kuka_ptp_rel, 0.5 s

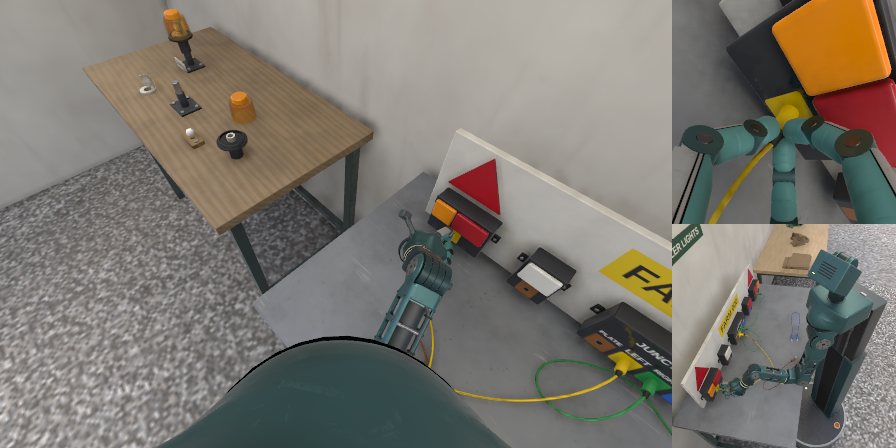R joints 28 5 114 21 -74 62, 523 -245 65, 59 -65 -48, -47 -76 46, 6, tips 0 -13 152, 7 4 152, -11 6 153. Torso joints 635. Base. Camera 103 4 700, 58 3 -81, 5 -100 0

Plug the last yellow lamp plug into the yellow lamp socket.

PTP_REL {A1 -0.36, A2 -0.71, A3 0.77, A4 -0.28, A5 0.06, A6 0.32}
GRIP(0.0)
